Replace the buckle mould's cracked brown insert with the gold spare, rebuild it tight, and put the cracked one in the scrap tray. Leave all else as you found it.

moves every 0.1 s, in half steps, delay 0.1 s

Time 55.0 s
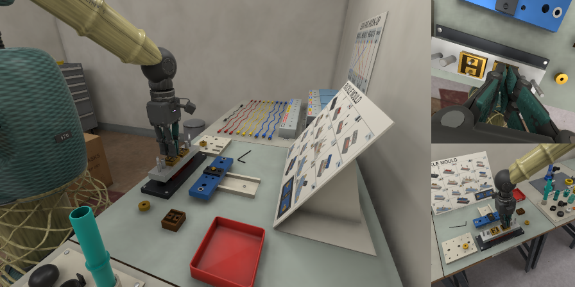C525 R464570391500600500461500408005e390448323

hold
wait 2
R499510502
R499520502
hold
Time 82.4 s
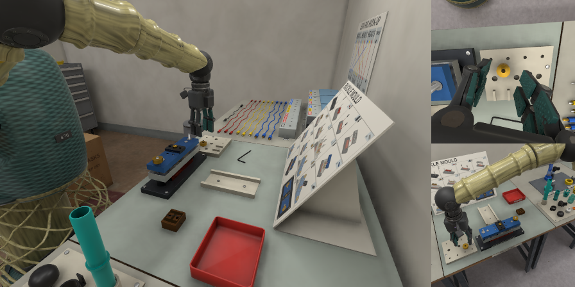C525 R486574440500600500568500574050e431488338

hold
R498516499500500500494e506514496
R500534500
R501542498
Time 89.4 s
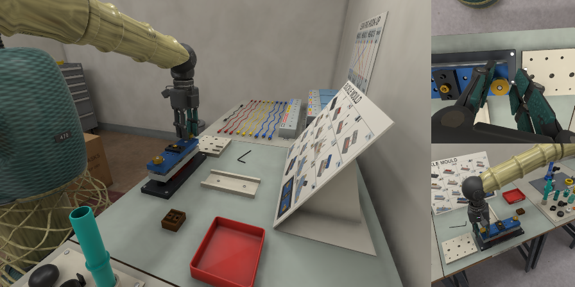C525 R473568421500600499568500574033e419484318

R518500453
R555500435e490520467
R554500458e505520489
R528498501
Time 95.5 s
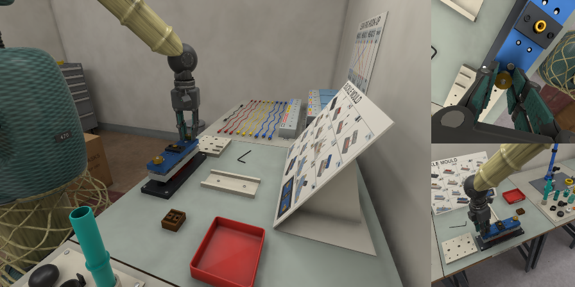C525 R476568418500600501403500523025e392434379

hold
hold
hold
hold
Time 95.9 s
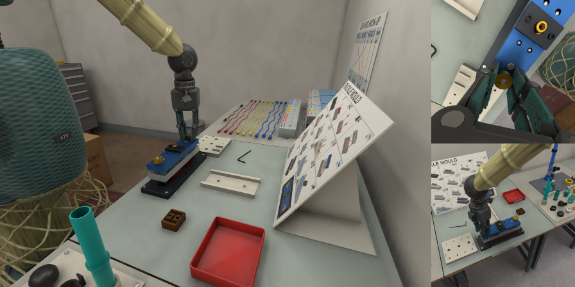C525 R476568418500600501401500512025e393435376

R500500500500496500511
hold
hold
hold
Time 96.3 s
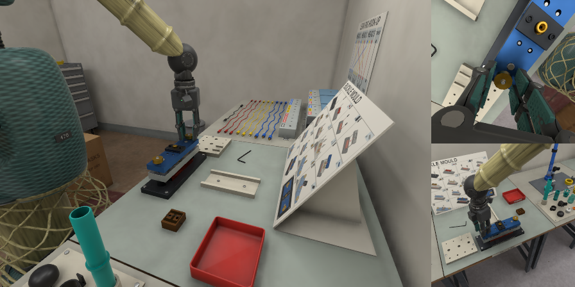C525 R476568418500600501401500511037e393435376

R500500500500484500500
R500500500500446500500
R500500500500416500500e524522425
R500500500501406498500
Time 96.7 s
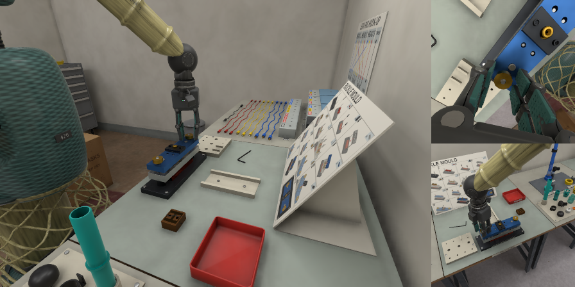C525 R476568418500600501400500492036e394436372

R500500500501402498500
R499498502500402500500e530538422
R500498500500404500500
R501500498502406501500e529544430
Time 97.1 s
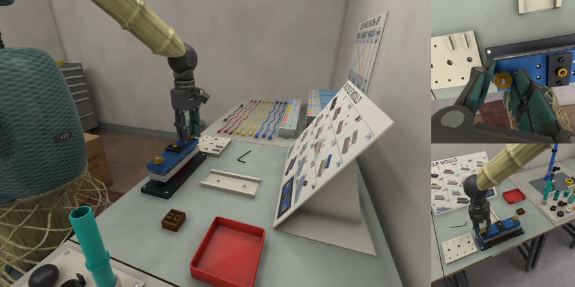C525 R476568418500600500432500427036e400443354

R499500502500406500500
R499502502500404500500e527548440
R497502501500404500500
R501500498501404498500e524550447
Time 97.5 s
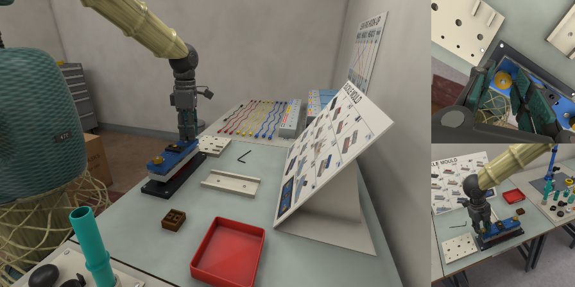C525 R476568418499600500499500400036e406453340

R500498500501404498500
R500500500500404500500e524548456
R500502500500404500500
R500502500500404500500e521548463
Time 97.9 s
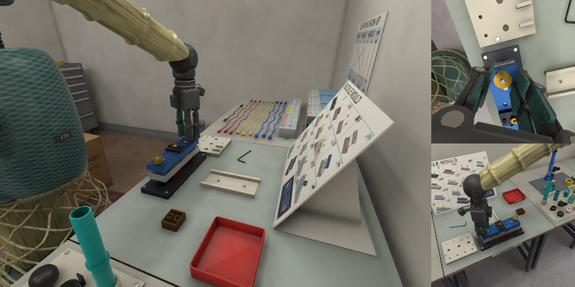C525 R476568418500600499567500425036e411463329

R499500502500420500500
R500500500500458500500
R499500502500488500500
hold
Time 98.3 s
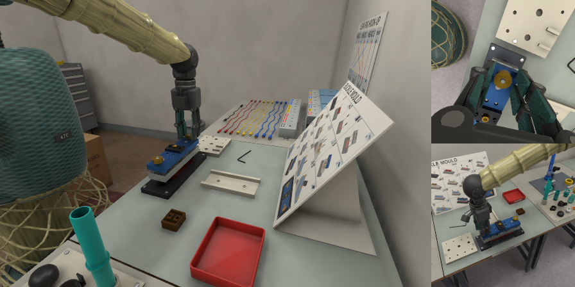C525 R476568417500600499596500472036e414471324

R500500500500500500464
hold
hold
hold
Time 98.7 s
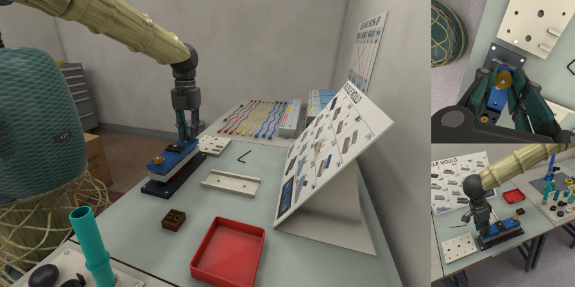C525 R476568418500600499596500473026e414471324

R500500500500502500500
hold
hold
R500500500500538500500e493486510
R500500500500574500500
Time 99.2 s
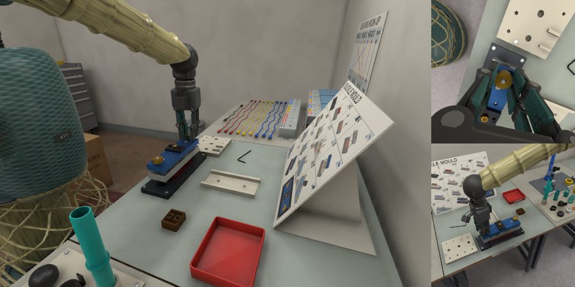C525 R476568418500600499595500469026e414471324

R500500500499588502500e484460532
R500500500499584502500
R498500499499554502500
R498500499497522501500
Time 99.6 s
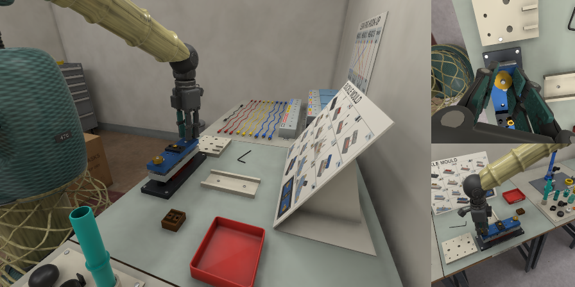C525 R476568418499600500563501422025e411463329

hold
R498500499500506500500
hold
hold
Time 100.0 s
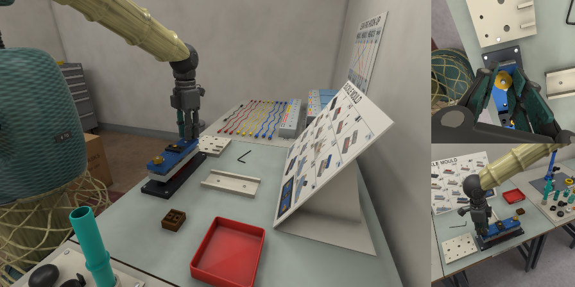C525 R476568418499600500560500420025e410462331

R500500500500500500500
hold
hold
hold
R500500500500500500514
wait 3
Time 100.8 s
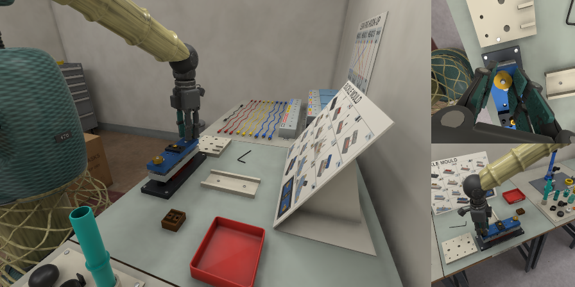C525 R476568418499600500561500421038e410462331

R499498502
R500484500500504500500
R499466497
R492456483500484500500
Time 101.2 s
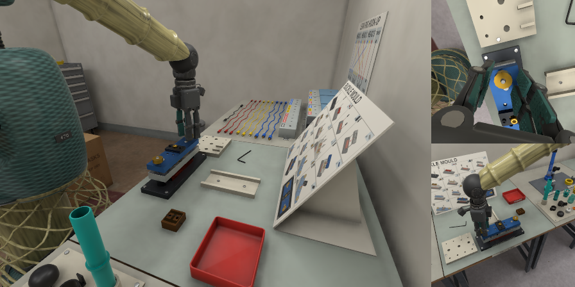C525 R476567418499600500560500420040e410461331

R484454462501462498500e474506445
R475466434501442498500e466522415
R467478413501426498500e459534396
R462490404500420500500e455542390
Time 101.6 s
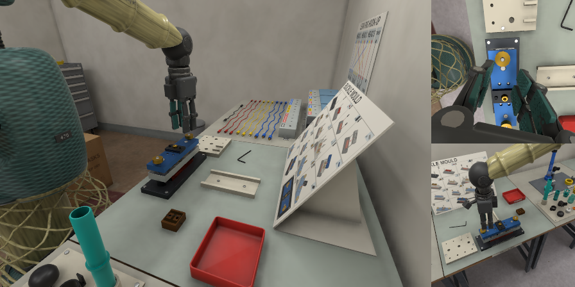C525 R472558409500600500578500438040e403462319

R460500403500420500500e452548396
R461512406500422500500e451552404
R463518411500426500500e453554413
R472526431497436501500e466548433
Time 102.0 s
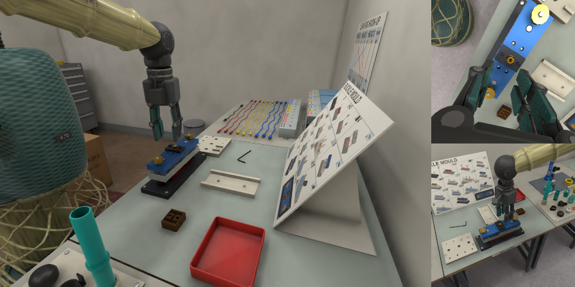C525 R463558389501600501600499494040e392472296

R482532452497450501500e481540454
R491534476499470502500
R495530491
R498524499
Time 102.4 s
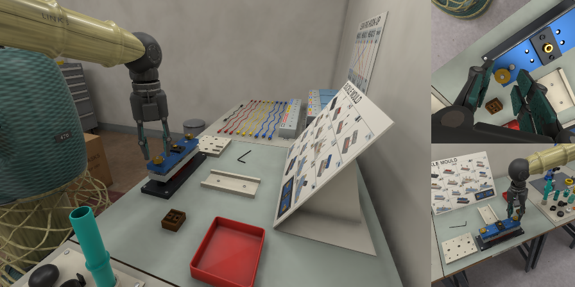C525 R459564377500600501595500531040e387481285

R499518502498500499460
R499510502
hold
hold
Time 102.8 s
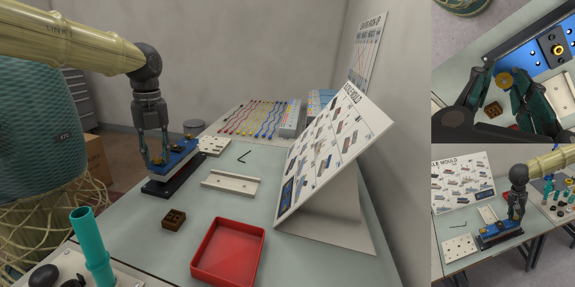C525 R459568377500600500595500532029e388482285

hold
R498500499
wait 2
R498500499500546500500e496488505
R498500499499590502500
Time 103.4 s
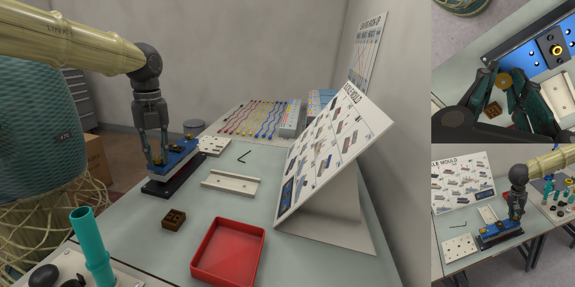C525 R459568377500600500595500532025e388482285

R498500499499606502500e491462520
R498500499499604502500
R498500499499578502500
R498500499499552502500e496482514
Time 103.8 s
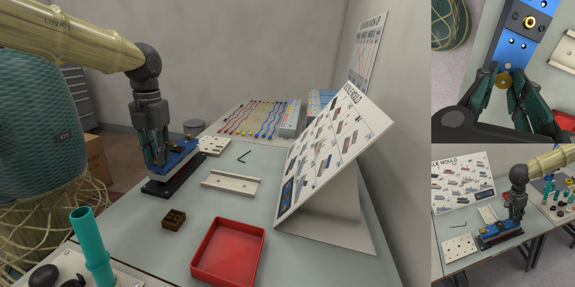C525 R459568377501600501593500462025e386474289

R500500500500478500500
hold
hold
hold
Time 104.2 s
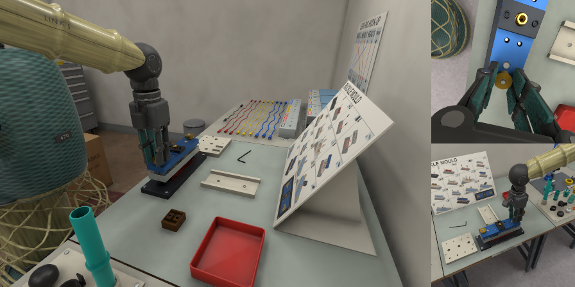C525 R459568377501600501592500460025e386474289

hold
R500500500500538500500e498484510
R500500500500580500500e493466521
R499500502500598500500
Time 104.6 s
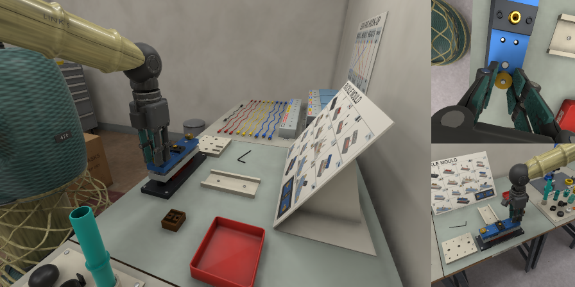C525 R459568377501600501582500443025e386473290

R500500500499592502500e492458532
R500500500499558502500
hold
hold
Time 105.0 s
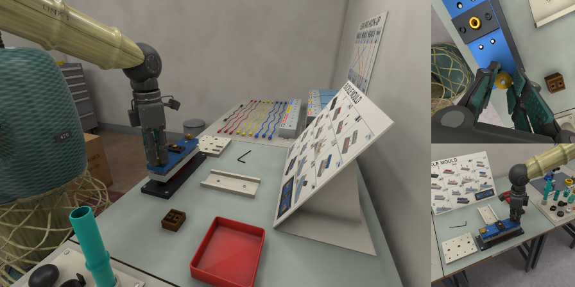C525 R459568377501600500544500410025e384465295

hold
R500498500500504500515
hold
hold
R499500502
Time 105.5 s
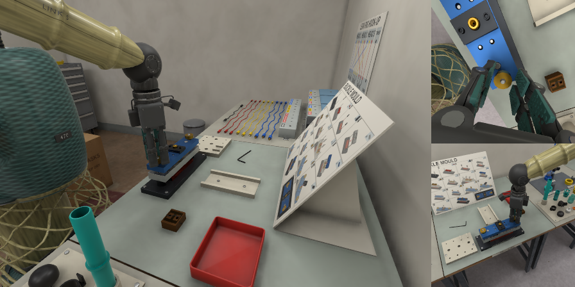C525 R459568377501600500543500410041e384465295

R499490502
R500472500
R505460489500492500518e485500489
R516462470500476500500e484516473
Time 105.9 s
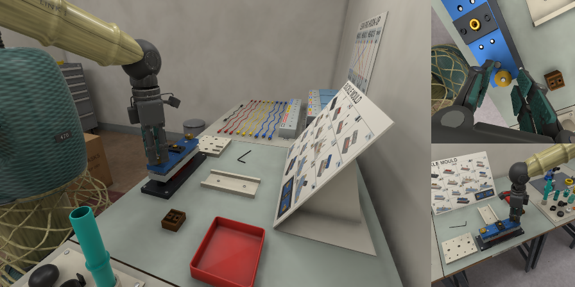C525 R459565377501600500542500409040e383463296

R529480439499458502500e486534459
R539504412499446502500e489554447
R544526401500442500500e492564444
R544546401500442500500e494566449
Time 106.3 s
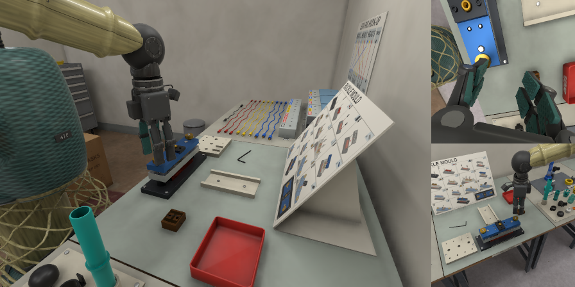C525 R464561365500600500566500425058e379471287

R537554416498448499500e500558461
R528558438498458499500e504548471
R517550462499472497500e505534483
R507538484499486497500e506522492
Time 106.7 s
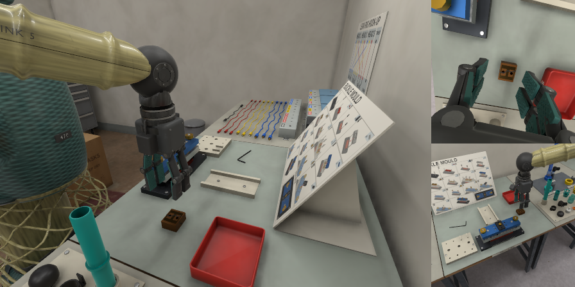C525 R472571346499600501590501456058e379484278

R502522495498494499500
hold
hold
hold
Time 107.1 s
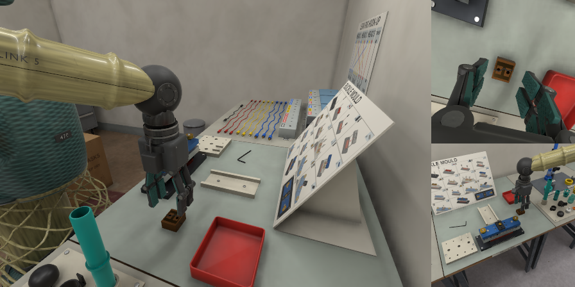C525 R473577344500600500593500463058e380487277

hold
R499516502500500500495
R499532502
R500540500
